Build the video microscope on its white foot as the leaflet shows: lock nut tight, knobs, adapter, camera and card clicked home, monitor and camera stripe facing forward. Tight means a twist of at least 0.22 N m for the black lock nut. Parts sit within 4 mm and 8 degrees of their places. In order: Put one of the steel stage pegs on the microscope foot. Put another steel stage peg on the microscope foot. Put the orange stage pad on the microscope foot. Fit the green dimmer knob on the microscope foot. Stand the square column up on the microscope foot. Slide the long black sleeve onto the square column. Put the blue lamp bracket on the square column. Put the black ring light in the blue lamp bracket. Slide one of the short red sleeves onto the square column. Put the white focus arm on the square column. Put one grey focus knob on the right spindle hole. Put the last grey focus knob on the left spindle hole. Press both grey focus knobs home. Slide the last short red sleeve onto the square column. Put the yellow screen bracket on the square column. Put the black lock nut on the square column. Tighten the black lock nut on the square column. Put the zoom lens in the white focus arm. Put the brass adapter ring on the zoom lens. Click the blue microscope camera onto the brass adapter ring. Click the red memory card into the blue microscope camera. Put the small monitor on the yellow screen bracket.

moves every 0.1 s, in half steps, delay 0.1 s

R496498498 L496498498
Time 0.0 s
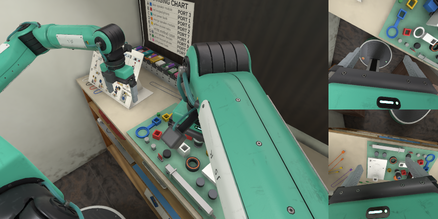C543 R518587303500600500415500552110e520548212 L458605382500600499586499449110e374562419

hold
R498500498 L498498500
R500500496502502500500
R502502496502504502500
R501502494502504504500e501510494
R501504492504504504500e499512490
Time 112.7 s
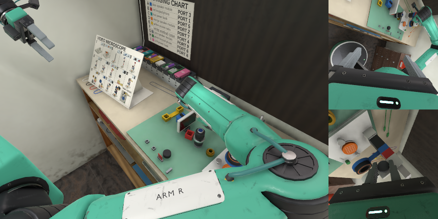C543 R561618346575559469565447555028e542562276 L406563387562575478556438446110e298572419

R503500492
R503498492
R503496492
R505498491
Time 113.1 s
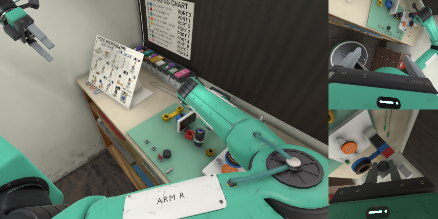C543 R562618344574560469565447555028e542563273 L406563387562575478556438446110e298572419

R507498487
R510498483
R511500485
R507500489
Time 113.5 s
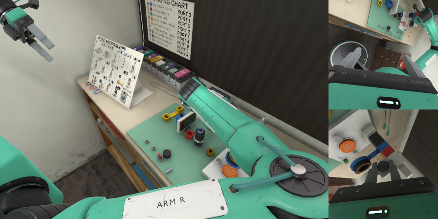C543 R563618342574560469565447555028e542563271 L406563387562575478556437446110e298572419

R505500491
hold
hold
hold
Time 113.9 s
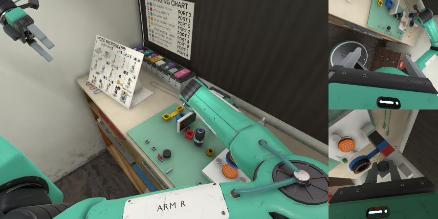C543 R564618341574560470565447555028e543563269 L406563387562575478556437446110e298572419

R503500494498502498516
hold
R502500496500500500500
hold
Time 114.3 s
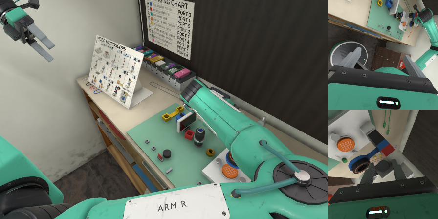C543 R564618341574559469565447555044e542563270 L406563387562575478556438446110e298572419

hold
R498498496
R490492501
R479482506
R475476509508506503500
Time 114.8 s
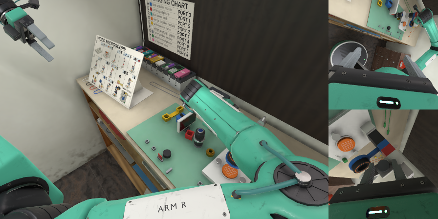C543 R563618341574560469565447555044e542563270 L406563387562575478556438446110e298572419

R482476506525516508500
R488476501542528514500
R488474501550536521500
R488470501553544525540
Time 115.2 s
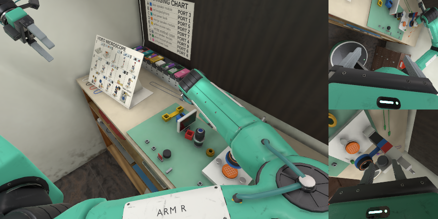C543 R559613343567569472574443537044e542563268 L406563387562575478556437446110e298572419

R490470499551548525540e501504468
R494470499547550527540
R499470494543554530523
R507478489539556530500
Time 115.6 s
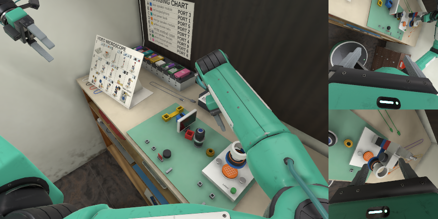C543 R558606343543589483588455486086e543565260 L406563387562575478556438446110e298572419

R514488484535556533500
R518498484530556535500
R518504484526558538500
R522514482519546528500
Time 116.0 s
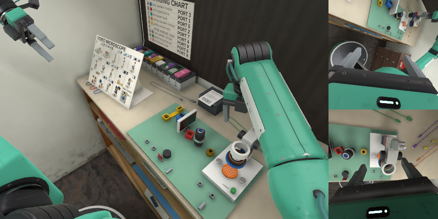C543 R561604340514599497578487439090e543569252 L406563387562575478556438446110e298572419

R532530477507522513500e500516478
R528542479502506504500e498510482
R513548489
R500542498
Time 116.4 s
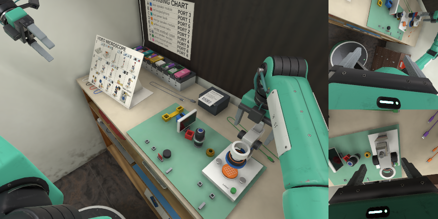C543 R567610336500600504564503423090e543573246 L406563387562575478556438446110e298572419

R498530500
R498520498
R498514498
R498510498500500500460
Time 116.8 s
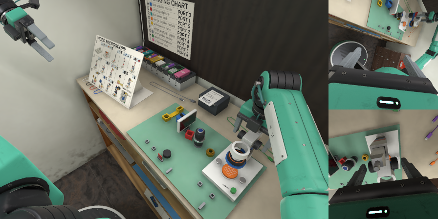C543 R567618336501600504564503423090e543575245 L406563387562575478556438446110e298572419

R496504498500500500460
R496500500500500500460
R498500498500500500460
R498500498500500500460
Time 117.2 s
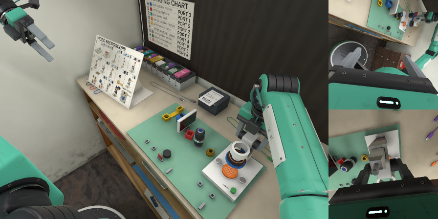C543 R567620336501600504564502423066e543576245 L406563387562575478556438446110e298572419

R498500498500500500460
R498500498500500500460
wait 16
R498500498500500500516
hold
hold
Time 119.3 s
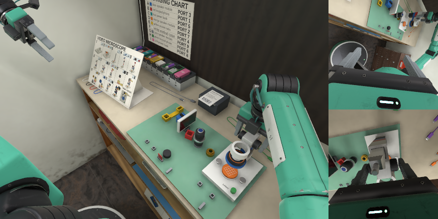C543 R567620336501600504564502423082e543576244 L406563387562575478556438446110e298572419

hold
R498496500
R498494500
R498484498
R498472498
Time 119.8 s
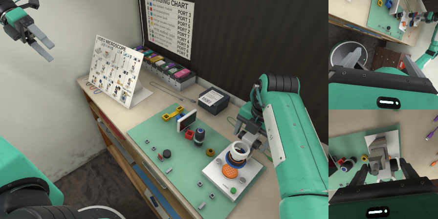C543 R567619336501600504564502423082e543576245 L406563387562575478556438446110e298572419

R496464498
R496462498
R490456499500508500500
R476450502500524500500
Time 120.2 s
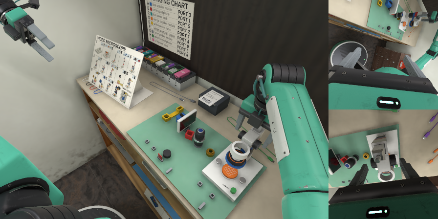C543 R567612336501600504563503423082e543574245 L406563387562575478556438446110e298572419

R449464509498540502500
R417498518498552502500
R402528528498558502460e502492518
R405544534498558502460e503490528
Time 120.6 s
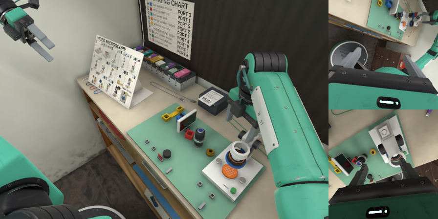C543 R553608339501600503535502406082e543572247 L406563387562575478556438446110e298572419

R414550545498558502460
R423554558498560502500
R435554573500560502500
R450552583500560502500
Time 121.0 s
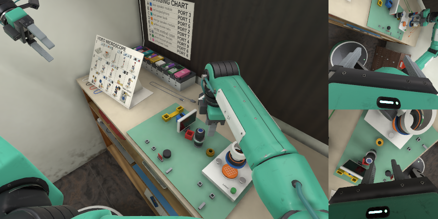C543 R536620351501600501490501401041e544571256 L406563387562575478556438446110e298572419

R460558584500554502500e496494597
R470568577500542502500
R478576563500528500500
R486582544
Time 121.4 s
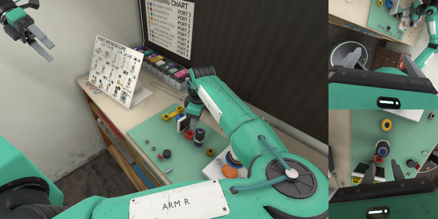C543 R528634369500600500455500411041e543570275 L406563387562575478556438446110e298572419

R492576523502502500500
R497562508
R498540502
R500516500
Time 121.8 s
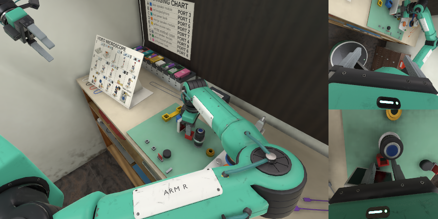C543 R526650374500600500452500412041e543576284 L406563387562575478556438446110e298572419

hold
hold
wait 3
R498498500
hold
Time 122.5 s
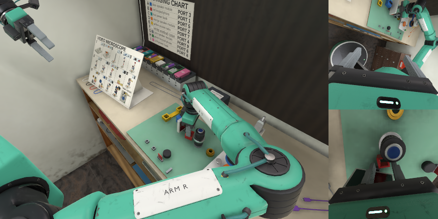C543 R527651374500600500453500412041e543577284 L406563387562575478556438446110e298572419

hold
hold
R500506498
R500514498
R500520498
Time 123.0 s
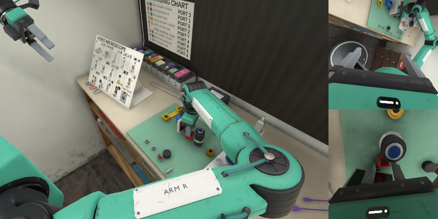C543 R526651375500600500453500412041e543578285 L406563387562575478556438446110e298572419

R498520498
R498514498
R500506498500500500460
hold
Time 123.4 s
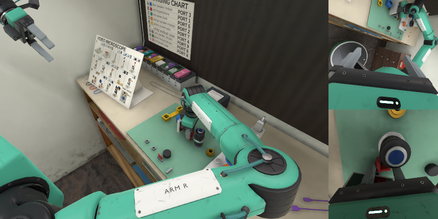C543 R526656375500600500453500412041e543579285 L406563387562575478556438446110e298572419

hold
hold
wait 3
R498492498
R498486498e497488508
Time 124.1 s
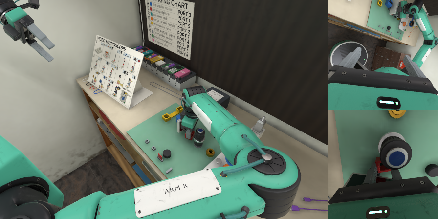C543 R527656374500600500453500412032e543580285 L406563387562575478556438446110e298572419

R495480490
R490472483
R491450487500504500500
R497424494498508500500
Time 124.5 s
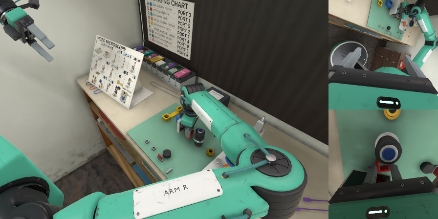C543 R525651372500600500452500412032e543577283 L406563387562575478556438446110e298572419

R507400493500512500500
R517384488500514498500
R538386474500516498500
R557396464500516500500e498466462
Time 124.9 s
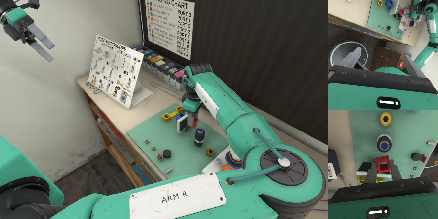C543 R528628371501600500444501417032e543570279 L406563387562575478556438446110e298572419

R572410454500514500500
R583420449498514498500
R587428447498514498500
R589426447500516498500
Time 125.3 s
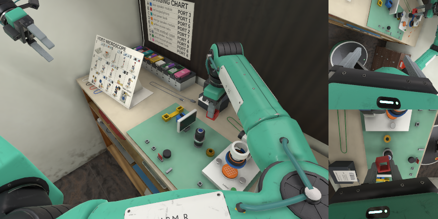C543 R545609360501600500435500424032e543564269 L406563387562575478556438446110e298572419

R587428447500516498500
R587428447500514498500e496484480
R580440452500512498500e494482484
R566454459500510498500
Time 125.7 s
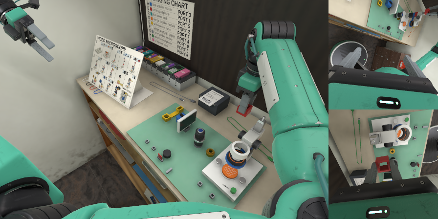C543 R564594349501600500427501432032e542562261 L406563387562575478556438446110e298572419

R547478469500508498500
R530496481500506498500
R515504490
hold
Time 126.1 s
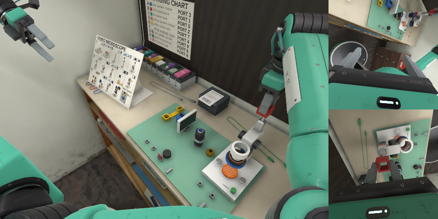C543 R574590343501600500423501436032e542561259 L406563387562575478556438446110e298572419

hold
hold
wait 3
R496496498
hold
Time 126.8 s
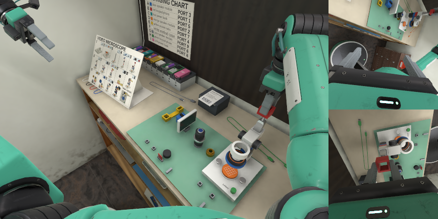C543 R574591343502600500423501436032e542561259 L406563387562575478556438446110e298572419

R496498498
hold
hold
R502508496502500502500
R503520492504500504500
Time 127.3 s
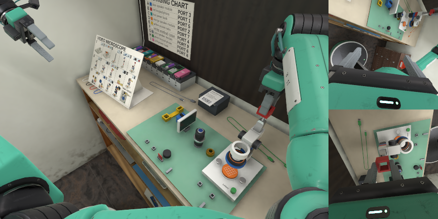C543 R574591343501600500423501436032e542561259 L406563387562575478556438446110e298572419

R501524492
R500520496
R498520500
R498524500
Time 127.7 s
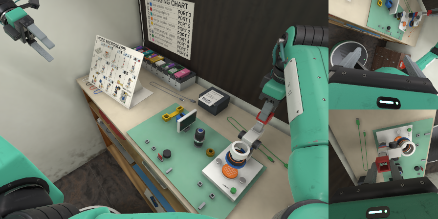C543 R575596342500600502423501436032e543564256 L406563387562575478556438446110e298572419

R498534500
R498540498
R498534498
R498524498
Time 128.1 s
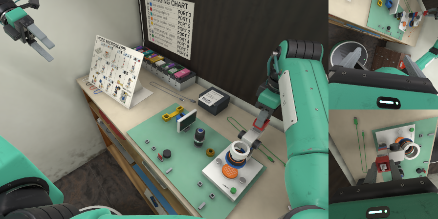C543 R575604342500600502423501436032e543567255 L406563387562575478556438446110e298572419

R498514500
R498508500
R498502498
hold
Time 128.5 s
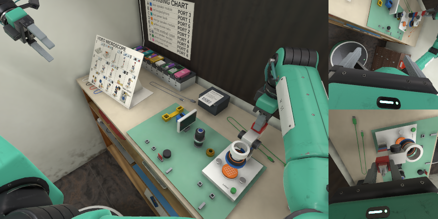C543 R575607342500600502423501436032e543569255 L406563387562575478556438446110e298572419

hold
R498500498500500502515
hold
R498500498500500500500
hold
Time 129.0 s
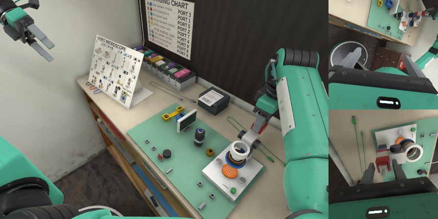C543 R575608342499600502423501436047e543569255 L406563387562575478556438446110e298572419

hold
R498494498
R498484498
R498470498
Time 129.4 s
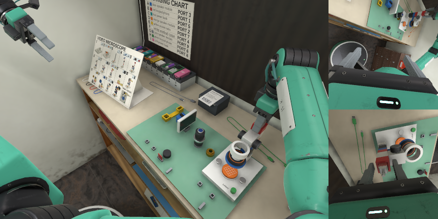C543 R575607342500600502423501436047e543569255 L406563387562575478556438446110e298572419

R485468508502494498500
R464478526504482496500e497484514
R444498542503470492500e498486520
R425520558505460489500
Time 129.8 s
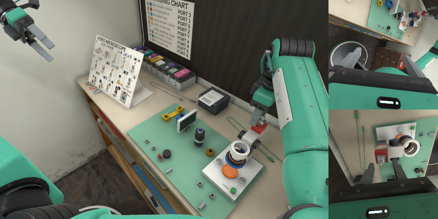C543 R570602346502600504430504429047e543566256 L407563387562575478556438446110e298572419

R418538565505458487500
R418542563505458487500
R416542563503456488500
R418542565503456486500e499498552
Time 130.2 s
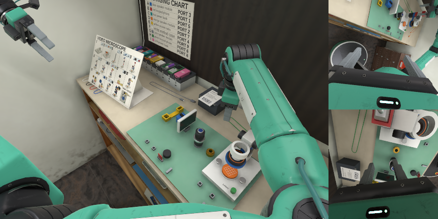C543 R553611360510599509457512411047e543566262 L406563387562575478556438446110e298572419

R416544565503456486500e496494559
R418542565503458486500e494496563
R418542563501458486500e491498571
R418542563498458484500
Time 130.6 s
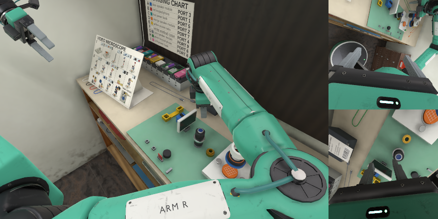C543 R535620375517598514490516402047e543566274 L406563387562575478556438446110e298572419

R418544565498458484500
R420542564498458484500
R420544562498458482500e473502589
R422546562498458482500e467502590
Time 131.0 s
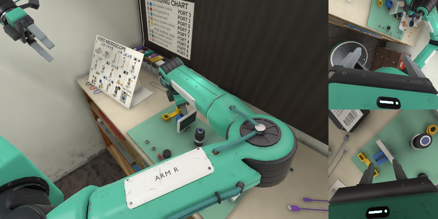C543 R517631390525595518524512404047e539566292 L406563387562575478556438446110e298572419

R427554556496460482500
R440562546496464482500
R459560532496470484500
R478554516497476488500
